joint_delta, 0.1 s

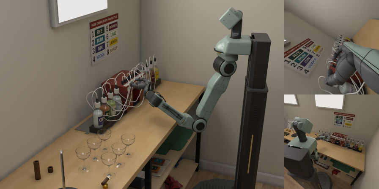R joints -25 17 112 -88 -78 145, 662 3 272, 95 -29 13, -29 -96 0, 27, tips 22 24 129, 22 88 130, 8 53 90, -13 49 80. Torso joints 516. Base. Camera 155 2368 1125, 17 -91 -37, -98 -19 0

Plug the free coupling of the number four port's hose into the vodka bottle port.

R466483572483474447500t500500499i500500500m500500500r500500500 B500500500
